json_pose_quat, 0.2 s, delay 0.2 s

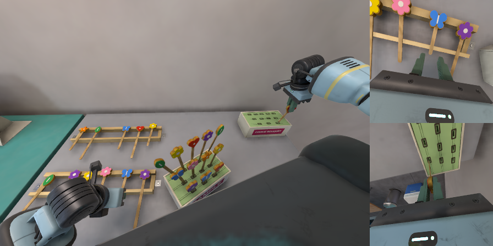R 398 -693 178, -5 -23 -97, 95 -31 2, 9. L 337 132 65, 33 -11 -94, -33 -94 -1, 32. Base. Head -21 43. Camera 98 -30 574, 68 -26 -69, -36 -93 0
{"right": {"position": [0.398, -0.693, 0.178], "rotation": [0.080, 0.804, 0.582, -0.091], "gripper": 0.009}, "left": {"position": [0.337, 0.132, 0.065], "rotation": [0.026, 0.971, -0.165, 0.173], "gripper": 0.032}, "base": [0.000, 0.000, 0.000], "head": [-0.371, 0.759]}

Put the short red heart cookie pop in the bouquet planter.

{"right": {"position": [0.399, -0.692, 0.167], "gripper": 0.008}, "left": {"position": [0.338, 0.133, 0.059]}}
